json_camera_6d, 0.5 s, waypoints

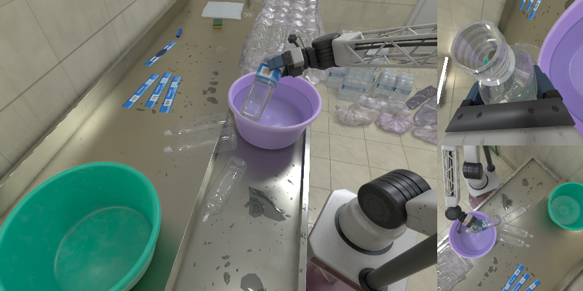R 196 -274 909, -92 25 29, 33 12 94, 74. Camera 814, -1 -65 -76
{"arm": {"position": [0.196, -0.274, 0.909], "rotation": [-0.203, -0.961, 0.190, 0.326, 0.117, 0.938], "gripper": 0.074}}

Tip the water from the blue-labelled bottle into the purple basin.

{"arm": {"position": [0.178, -0.215, 0.928], "rotation": [-0.133, -0.868, 0.479, 0.145, 0.461, 0.875], "gripper": 0.070}}
